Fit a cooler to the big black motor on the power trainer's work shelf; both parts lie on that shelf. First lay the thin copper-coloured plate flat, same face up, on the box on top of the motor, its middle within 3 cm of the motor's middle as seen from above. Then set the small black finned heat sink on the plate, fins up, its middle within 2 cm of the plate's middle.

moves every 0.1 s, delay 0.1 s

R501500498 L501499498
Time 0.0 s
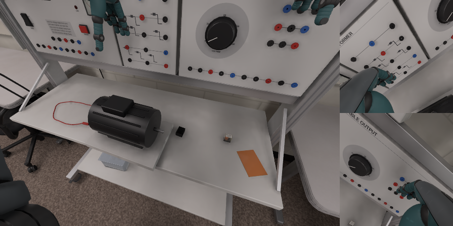C545 R561513328500600500531500595096t515488623i521606624m504606625r487607622l472604602e575505256 L462532351500600500469500405096t515512623i521394624m504394625r487393622l472396602e415525293

L507503495500502500500
L516509490500505501500
L526516485500508501500
L534522480499512501500
L539525477499513501500
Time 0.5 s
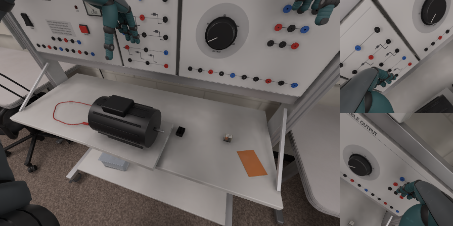C545 R562513328500600500531500595096t515488623i521606624m504606625r487607622l472604602e575505256 L470537346499600500460499408096t515512623i521394624m504394625r487393622l472396602e415526294

L540526476499513501500
L540526476498514501500e509502508
L540526477498514501500
L540526477499513501500
L540526477499513501500
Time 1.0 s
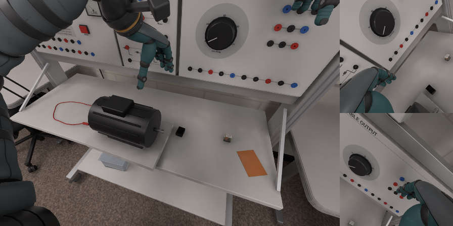C545 R561513328500600500531500595096t515488623i521606624m504606625r487607622l472604602e575505256 L492552334496600498438495422096t515512623i521394624m504394625r487393622l472396602e419529298

L540525477499514501500
L539525477499514501500
L539526477499513501500e526503513
L539526477499513501500e528502512
L539526477499513501500
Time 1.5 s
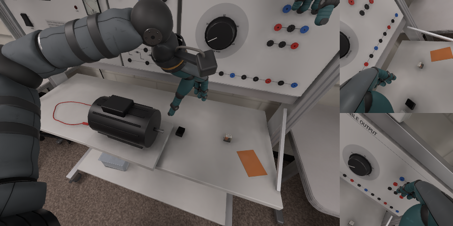C545 R561513328500600500531500595096t515488623i521606624m504606625r487607622l472604602e575505256 L516568321492600497419492442096t515512623i521394624m504394625r487393622l472396602e434531306

L539525477499513501500
L539526477499514501500
L539526478499514501500
L539526477499513501500
L539526477499513501500
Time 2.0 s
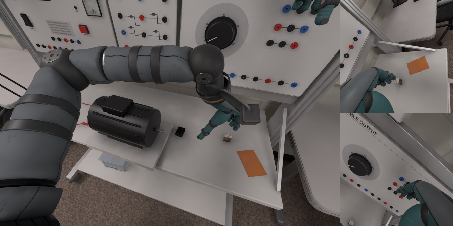C545 R561513328500600500531500595096t515488623i521606624m504606625r487607622l472604602e575504256 L535581310488599497408488463096t515512623i521394624m504394625r487393622l472396602e450535311

L537527479499513500500e539512500
L535530482499512500500e537515498
L530533487499510500500
L525536494499508500500
L518538502500505500500
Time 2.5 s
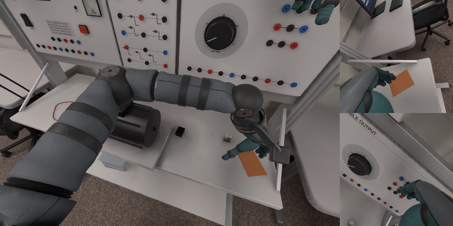C545 R561513328500600500531500595096t515488623i521606624m504606625r487607622l472604602e575504256 L555598301486599498402486485096t515512623i521394624m504394625r487393622l472396602e470543311

L510540509
L504536512
L502530511
L500520507
hold
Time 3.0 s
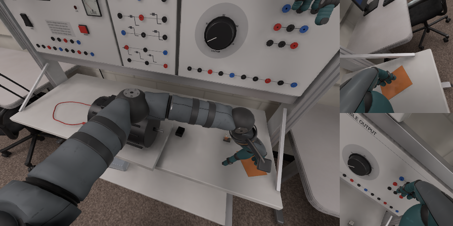C545 R561513328500600500531500595096t515488623i521606624m504606625r487607622l472604602e575504256 L560617306485599498402485488096t515512623i521394624m504394625r487393622l472396602e477555310

L499500500
hold
hold
hold
R498500499
L498499499
hold
L498499499
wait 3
L499502499
L499505499
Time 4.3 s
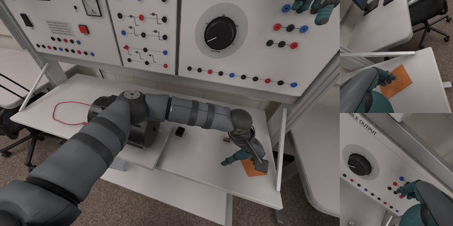C545 R561513328500600500531500595096t515488623i521606624m504606625r487607622l472604602e575505256 L560618307486599498402486488096t515512623i521394624m504394625r487393622l472396602e477557310

L499506499
L498505499e501500500
L498505499
L499505499
L499505499
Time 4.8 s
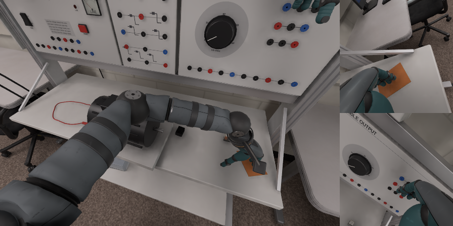C545 R561512328500600500531500595096t515488623i521606624m504606625r487607622l472604602e574504256 L559620307486599498402485488096t515512623i521394624m504394625r487393622l472396602e477557310

L499505499
L499505499
L498506499
L498508499
L499500499500500500500
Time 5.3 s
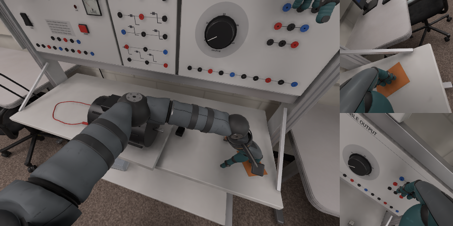C545 R561512328500600500531500595096t515488623i521606624m504606625r487607622l472604602e574504256 L560622307487599499402487487096t515512623i521394624m504395625r487393622l472396602e477558310

L498499499m500497501
hold
Lm500499500
hold
hold
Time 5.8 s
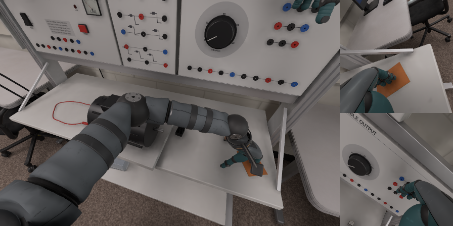C545 R561512328500600500531500595096t515488623i521606624m504606625r487607622l472604602e574504256 L560622307488599499402487487096t515512623i521394624m504394626r487393622l472396602e477558309

L493501491500501502500
L488503483
L484503475
L481503470m501503501
L481502469
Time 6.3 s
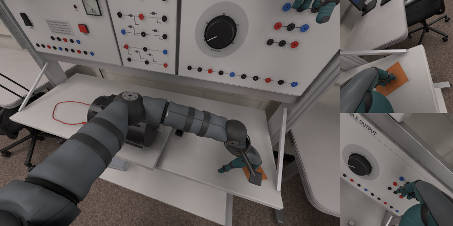C545 R561512328500600500531500595096t515488623i521606624m504606625r487607622l472604602e574504256 L556622301487599499402487488096t515512623i521394624m503390624r487393622l472396602e474558310

L481502470m502504501
L482502471m502504501e496499501
L483502473m502504501e497499501
L485502476m501505501e497501501
L487502480e499502500
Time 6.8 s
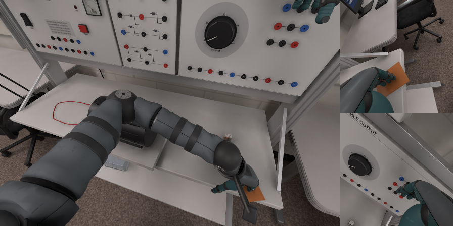C545 R561512328500600500531500595096t515488623i521606624m504606625r487607622l472604602e574504256 L548622285487599499402487488096t515512623i521394624m504392625r487393622l472396602e470558311

L491502487
Lm501503501
hold
hold
L499503501m500502502
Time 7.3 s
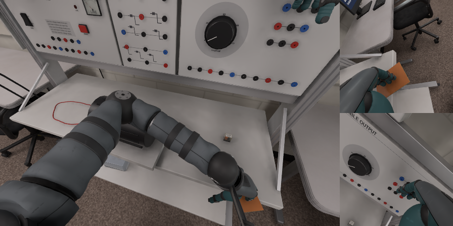C545 R561512328500600500531500595096t515488623i521606624m504606625r487607622l472604602e574504256 L545623280487599499402487488096t515512623i521394624m505395625r487393622l472396602e470558311

L499503503
L499503503m499500501
hold
hold
Lm498498500
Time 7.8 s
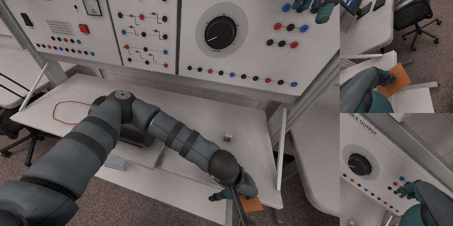C545 R561512329500600500531500595096t515488623i521606624m504606625r487607622l472604602e575504256 L545622281487599499401487489096t515512623i521394624m505396626r487393622l472396602e470558312

Lm498497500
L499503504
L500503506m498497500
L499503505m498497500
Lm498497500
L498503500500499501500
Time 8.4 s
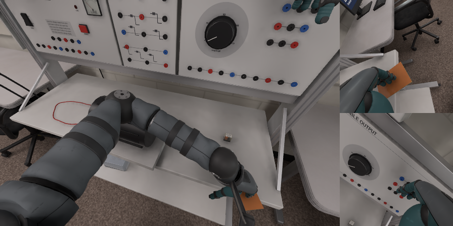C545 R561512329500600500531500595096t515488623i521606624m504606625r487607622l472604602e574504256 L546622283487599499401487489096t515512623i521394624m504394625r487393622l472396602e470558312

hold
hold
L498498500t500497501i500502501m500503500r500503500l500502501
L498494500t500492501i500508501m501509500r500508500l500506503
L500493499501499497500t500489501i500511501m501513500r500512500l500508504
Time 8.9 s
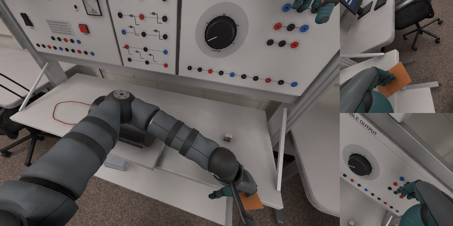C545 R561512328500600500531500595096t515488623i521606624m504606625r487607622l472604602e574504256 L545622283487599499402487488096t515512623i521395624m503393625r487394622l472396603e469558312

L500495497503498492500t500488500i500513500m501512500r500512500
L500498496505497487500t500488500i500511500m500512500r500512500l501505502
L500500495507496484500t500488500i500511500m500512500r500512500l501507503
L500503494507496483500t500486500i500512500m500512500r500512500l500512503
L500505495507496483500t500488500i500511500m500512500r500512500l500515502
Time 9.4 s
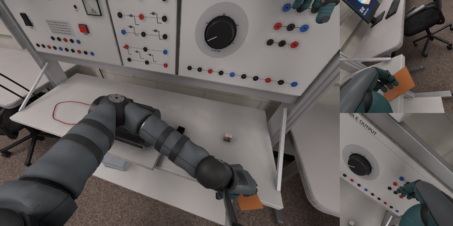C545 R561512328500600500531500595096t515488623i521606624m504606625r487607622l472604602e574504256 L546620282504600506401505484065t515493624i521414626m504413625r488413622l473406607e465563312

L500505495507496482500t500490500i500512500m500512500r500512500l500512500
L501505494507496482500t500491500i500507500m500511500r500510500l500510499
L501505495507496483500t500493500i500506500m500505500r500505500l500504500
L501505495507496482500t500498500i500504500m500504500r500503500l500505500e485531484
L501506495507496482500t500501500i500501500m500501500l500504500
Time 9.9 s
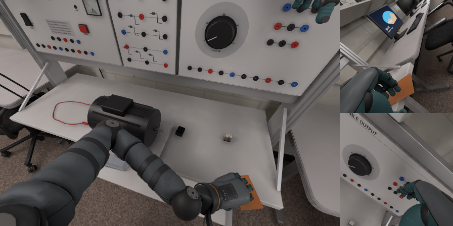C545 R561512328500600500531500595096t515488623i521606624m504606625r487607622l472604602e574504256 L548623280535592520410539479033t515477624i521429626m504430625r488430622l472425609e456581306

L501506495507496482500t500494499i500504499m500503499l500503500
L501505495507496483500t500498500i500501500m500501500
L502505495507496483500t500496499i500503499m500502499
L502505496508496482500t500501500i500499500m500499500e496520480
L502505496508496482500e501517482
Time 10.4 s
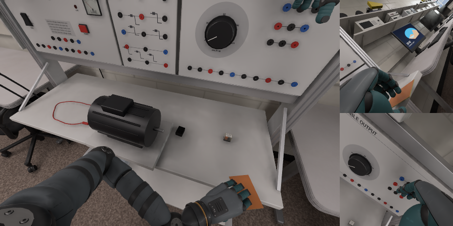C545 R561512328500600500531500595096t515488623i521606624m504606625r487607622l472604602e574504256 L550625278560572534430568479026t515474624i521433625m504433625r488431622l472429609e449597294

L503504496507496482500e505516483
L503504496507496483500e508514483
L503503497507496483500e512513484
L503503497507496482500
L503503497507496482500
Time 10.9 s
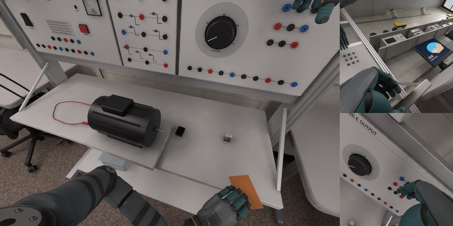C545 R561512329500600500531500595096t515488623i521606624m504606625r487607622l472604602e574504256 L552627277576544547457589486028t515474624i521432625m504432625r488431622l472429609e452606285

L504503496507496483500
L504503497507496483500
L504503498506496484500
L503503498505497486500
L502502498504497489500
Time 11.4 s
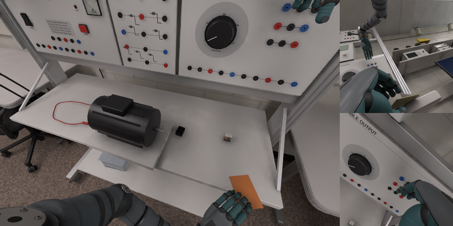C545 R561512329500600500531500595096t515488623i521606624m504606625r487607622l472604602e574504256 L555627276582511556490599496028t515474624i521432625m504432625r488431622l472429609e464612274

hold
L499501500501499499500
hold
L499500499
hold
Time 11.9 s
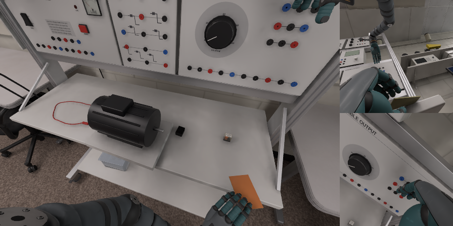C545 R561512329500600500531500595096t515488623i521606624m504606625r487607622l472604602e574504256 L556628276581500559500600500028t515474624i521432625m504432625r488431622l472429609e469613269

hold
Lt500496500i500504500m500504500r500505500l500505500
hold
Li500504500m500504500r500505500l500505500
Lt500497500i500504500m500504500r500505500l500505500
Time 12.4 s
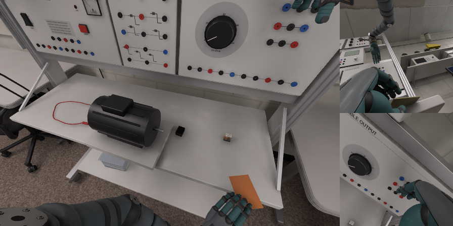C545 R561512329500600500531500595096t515488623i521606624m504606625r487607622l472604602e574504256 L556628275581500559500600500021t515471624i521436625m504435625r488436622l472433609e469613269

Lt500497500i500504500m500504500r500505500l500505500
Li500504500m500504500r500505500l500505500
Lt500497500i500504500m500504500r500505500l500505500
Lt500497500i500504500m500504500r500505500l500506500
Lt500497500i500504500m500504500r500505500l500506500
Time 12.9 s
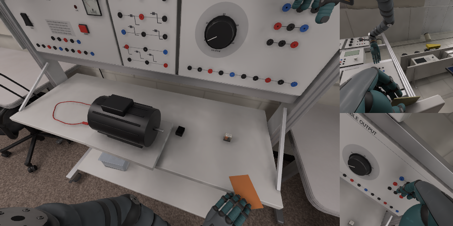C545 R561512329500600500531500595096t515488623i521606624m504606625r487607622l472604602e574504256 L556628275581500559500600500011t515467624i521441625m504441625r488443622l472441609e469613269

Lt500497500i500504500m500504500r500505500l501505500
Lt500496500i500505500m500504500
Li500505500m500505500
Lt499496500m500504500
Lt500499500m500501500
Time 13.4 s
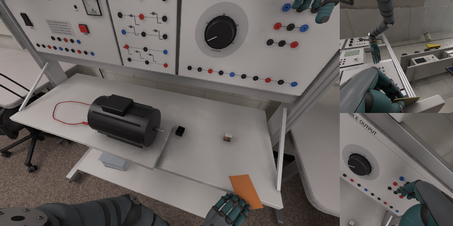C545 R561512329500600500531500595096t515488623i521606624m504606625r487607622l472604602e574504256 L556628275581500559500600500000t515463624i521448626m504448625r487448622l473447609e469613269

Lt501491497i500504498m500501499r500502499l500503500
Lt502482493i499509496m500503498r500504498
Lt503476489i499513494m500506496l500503500
Lr501504498
Li498514494m501506497r501505498
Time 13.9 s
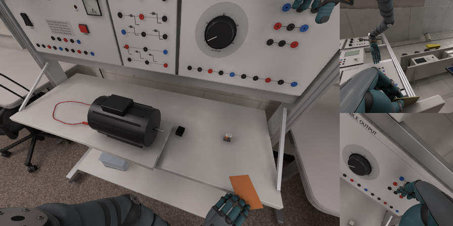C545 R561512329500600500531500595096t515488623i521606624m504606625r487607622l472604602e574504256 L556628275581500559500600500000t516460623i522449625m504448625r487448622l473450609e469613269

hold
L499496501r501504498
L500489502r501505498
L501482504
L501479504t502479491r501502499
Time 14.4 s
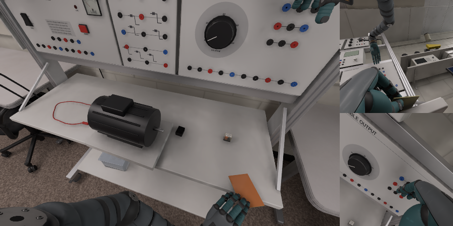C545 R561512329500600500531500595096t515488623i521606624m504606625r487607622l472604602e574504256 L556625276581500559500600500000t515459623i517448625m505449624r487451621l473451609e468612271

L500479504t502479491i502516493
L500480504
L500485503
Lt498478490i494512494r500501500
hold
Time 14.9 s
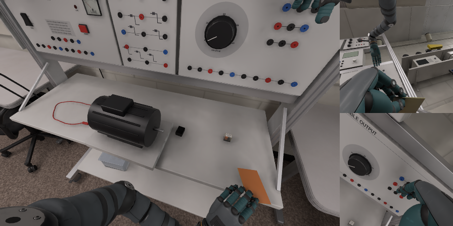C545 R561512329500600500531500595096t515488623i521606624m504606625r487607622l472604602e574504256 L557615278581500559499600500000t518460624i527450625m505448625r488451621l473451609e465610277

hold
L499499499i498515493m500507496
L497498500
L489493504500499499500
L479487508501498499500e484494514
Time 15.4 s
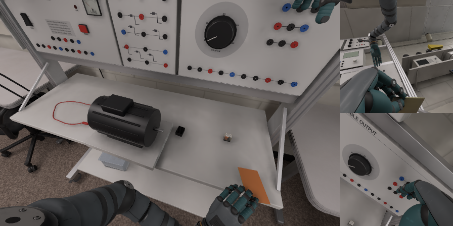C545 R561512329500600500531500595096t515488623i521606624m504606625r487607622l472604602e574504256 L555614279580500559500600500000t517460623i527451625m505448625r488450621l473451609e463610278

L469481513502496499500
L461476516503495499500
L458474518503495498500
L458473518503495497500
L458474517502494498500
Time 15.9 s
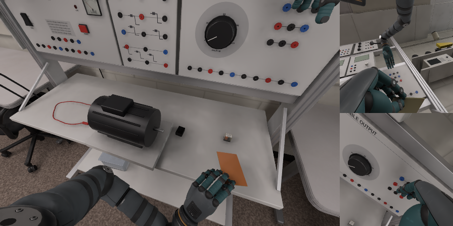C545 R561512329500600500531500595096t515488623i521606624m504606625r487607622l472604602e574504256 L537603287576496565501600504000t517460623i527451625m505448625r488450621l473451609e449605286

L459474517502494498500t500478490i492515493m500508496r500502499e465479512
L459474517503495498500e466476511
L459474518503495498500
L458474518503494498500
L459474517503494498500
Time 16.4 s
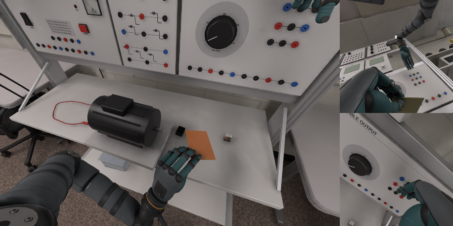C545 R561512329500600500531500595096t515488623i521606624m504606625r487607622l472604602e574504256 L514588297569492572503600508000t516460623i523450625m505448625r487451621l473451609e428592291

L458476517503495498500
L458478518503495498500
L457481520503495498500t502478491
L456484521502495498500e472466486
L455488521502494498500
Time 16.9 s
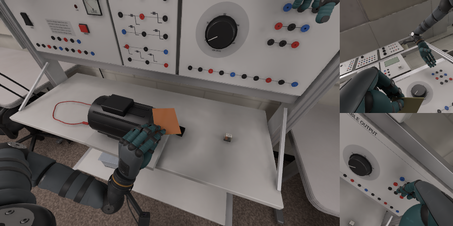C545 R561512329500600500531500595096t515488623i521606624m504606625r487607622l472604602e575504256 L490576309561486578505599513000t516460623i523450625m505448625r487451621l473451609e407575286

L455491522503494498500
L455495523503495498500
L456498523502495498500
L458500522502495499500
L462503521502495499500
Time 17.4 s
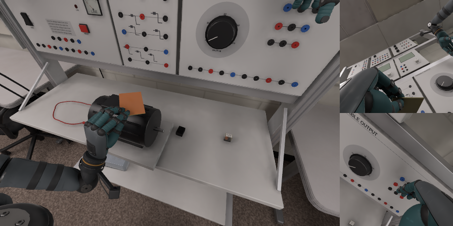C545 R562512329500600500531500595096t515488623i521606624m504606625r487607622l472604602e575504256 L462573323553481583506598518000t516460624i523449625m505448625r487451621l473451609e395559274

L475509515
L488514509500498499500
L497515504t503478490m500509495
L501513501500499500500
L502507500
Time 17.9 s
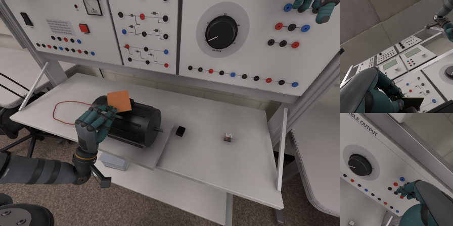C545 R562512329500600500531500595096t515488623i521606624m504606625r487607622l472604602e575504256 L454579328550480584507598519000t516460624i523449625m504448625r488451621l473451609e396561275

hold
Li497517492r500500501
hold
hold
Li500515493r501502499
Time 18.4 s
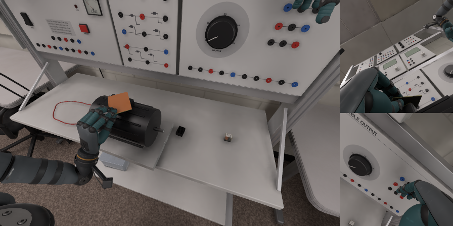C545 R562512329500600500531500595096t515488623i521606624m504606625r487607622l472604602e575504256 L455580328549480584507598519000t516460624i519449625m504449624r487450622l473451609e397562276

hold
L502500499
Lt502479490i503514494r500501500
hold
hold
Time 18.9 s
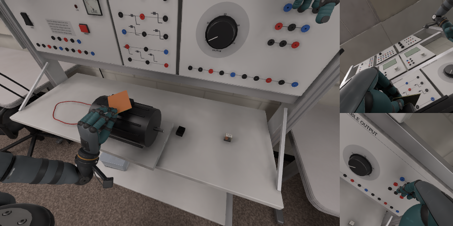C545 R562512329500600500531500595096t515488623i521606624m504606625r487607622l472604602e575504256 L455580328549480585507598520000t517459623i520448625m504450624r488451622l473451609e397563277

L501499498499500502500i500516492m501506496
L501499498498500504500
L500499498498500505500
L500499499498500505500t500479491i501516493m500506497
L500499499498500505500
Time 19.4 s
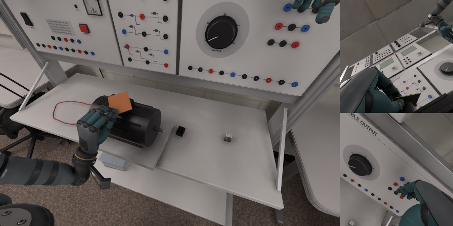C545 R562512329500600500531500595096t515488623i521606624m504606625r487607622l472604602e575504256 L455580328550485585501599517000t517459623i518448625m505449624r488451622l473451609e396561275

L501499498498500505500
L501498498498500505500t498479491i496517492
L501498499498500505500
hold
L500500499
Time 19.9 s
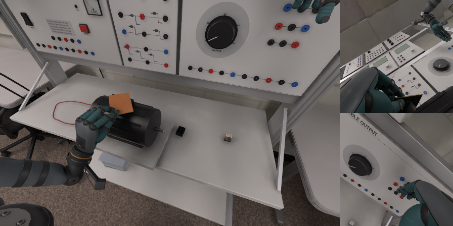C545 R562512329500600500531500595096t515488623i521606624m504606625r487607622l472604602e575504256 L455580328551493586492599513000t518460624i524449625m504449624r488451622l473451609e394557271

hold
hold
Lt498483493i496514493m501505497
Lt499494498i498504498m500502499
Lt500501500i501500500m500499500r500499500
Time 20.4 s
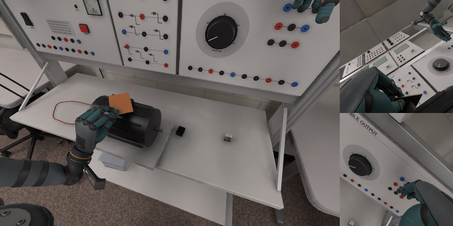C545 R562512329500600500531500595096t515488623i521606624m504606625r487607622l472604602e575504256 L455580328551493586492599513000t517460624i522449625m504449624r488452622l473451609e394557271

Lt500501500i501499500r500498500l500498500
Lt500502500i501499500m500498500r500497500l500497500
Lt500502500i500498500m500497500r500497500l500496500
Lt499506500i501492500m500493500r500493500l500494500
Lt498506500i499492500m500493501r500489500l500491500
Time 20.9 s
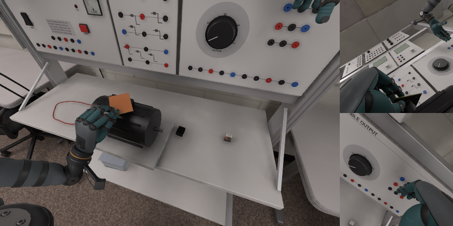C545 R562512329500600500531500595096t515488623i521606624m504606625r487607622l472604602e575504256 L455580328551493586492599513003t518464624i524446626m504446624r488448621l473447609e394557271

Lt498504500i498494500m500494501l500494500
Lt498500500l500493500
L500499497
L498499489
L495500481i499500499
